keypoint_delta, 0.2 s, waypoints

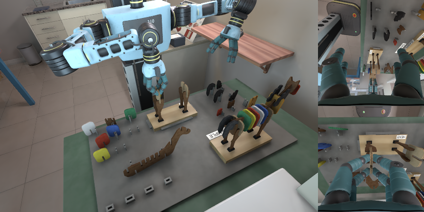R -38 411 542, 5 100 0, 92 -4 39, 0, tips 19 -6 130, 19 8 131, -19 7 131, -19 -7 131. L 275 383 757, -36 91 -22, 53 0 -85, 112, tips 19 66 131, 19 -66 131, -19 -66 131, -19 66 131. Base. Camera 1419, -5 68 73, 100 7 0

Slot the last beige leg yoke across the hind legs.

R501509500495500498503500501t500527482i500458463m500457461r500542462 L500500500 B500500500
